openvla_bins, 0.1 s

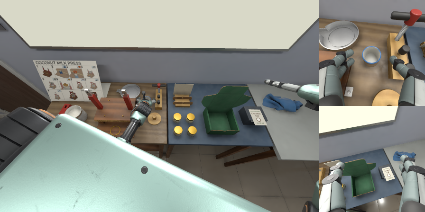R 496 -77 464, 20 -37 91, 97 21 -13, 126, tips 0 -75 146, 12 74 147, -12 74 147. L -91 -44 868, -3 -28 96, 100 -3 2, 84, tips 0 51 146, 12 -50 147, -12 -50 147. Base. Camera 798, 0 -52 -85

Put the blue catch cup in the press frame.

128 128 128 128 128 128 255 128 128 128 128 128 128 128 128 128 128 129 136 128 128 128 128 128 124 128 128 132 128 128 132 128 128 128 128
